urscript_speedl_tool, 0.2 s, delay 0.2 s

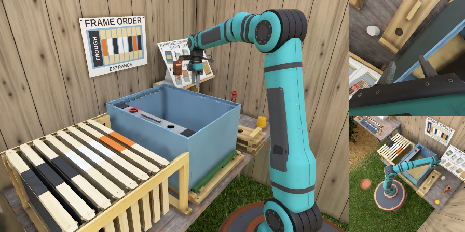R 114 387 1209, -1 100 -1, 24 0 -97, 62. Base. Camera 716, -1 44 90, 100 1 0

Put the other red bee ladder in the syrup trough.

speedl(in_tool([0.214, -0.098, 0.032, 0.00, 0.01, 0.06]), a=5)
rq_move(111)
set_base([0.000, 0.000, 0.00])
